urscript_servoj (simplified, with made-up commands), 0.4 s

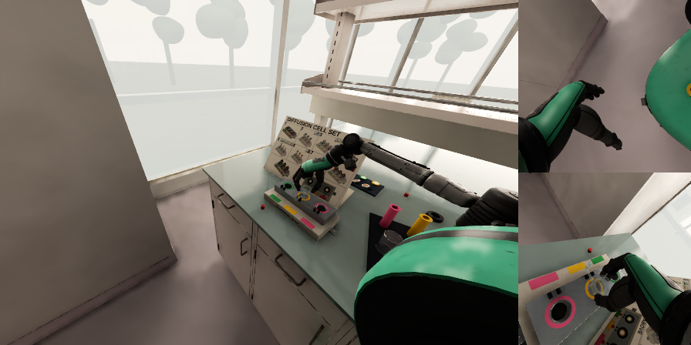R joints -3 80 10 85 112 -67 -54, 454 -486 951, 1 5 -100, 75 66 4, 35, tips 15 21 124, 23 72 125, 6 71 125, -10 43 56, -22 42 51. L joints -24 9 0 59 3 0 -4, 131 312 419, -13 16 -98, -99 7 14, 96, tips 15 12 123, 21 -106 124, 4 -106 125, -13 -107 122, -28 -104 102. Torso joints 270. Base. Head -32 28. Camera 121 -48 1344, 70 -47 -54, -53 -85 5
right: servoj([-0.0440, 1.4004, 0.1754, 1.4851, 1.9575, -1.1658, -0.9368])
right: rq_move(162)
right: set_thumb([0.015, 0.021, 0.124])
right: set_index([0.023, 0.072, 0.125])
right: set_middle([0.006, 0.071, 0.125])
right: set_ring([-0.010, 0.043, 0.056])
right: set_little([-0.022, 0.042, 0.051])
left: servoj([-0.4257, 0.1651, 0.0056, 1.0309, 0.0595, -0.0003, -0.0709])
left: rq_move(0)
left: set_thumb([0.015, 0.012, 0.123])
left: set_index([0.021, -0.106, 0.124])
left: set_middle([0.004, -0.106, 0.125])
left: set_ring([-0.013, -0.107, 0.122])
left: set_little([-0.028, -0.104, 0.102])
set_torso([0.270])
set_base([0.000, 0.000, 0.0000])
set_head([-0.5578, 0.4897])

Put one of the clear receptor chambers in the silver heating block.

right: servoj([-0.0428, 1.4003, 0.1732, 1.4843, 1.9581, -1.1654, -0.9380])
right: rq_move(153)
right: set_thumb([0.015, 0.020, 0.124])
right: set_index([0.023, 0.074, 0.125])
right: set_middle([0.006, 0.073, 0.125])
right: set_ring([-0.011, 0.043, 0.055])
right: set_little([-0.021, 0.042, 0.051])
left: servoj([-0.4262, 0.1649, 0.0060, 1.0321, 0.0593, -0.0009, -0.0710])
set_base([0.000, 0.000, 0.0005])
